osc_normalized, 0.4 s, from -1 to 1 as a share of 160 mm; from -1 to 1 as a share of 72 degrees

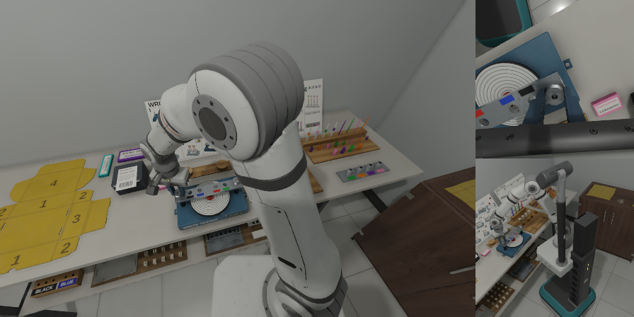R 359 361 980, 0 0 -100, 10 99 0, 25. Base. Camera 3 150 1544, 68 0 -74, 0 -100 0

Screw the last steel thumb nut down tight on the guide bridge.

[-0.007, -0.008, -0.001, 0.000, 0.001, -0.710, 0.65, 0.000, 0.000, 0.000]
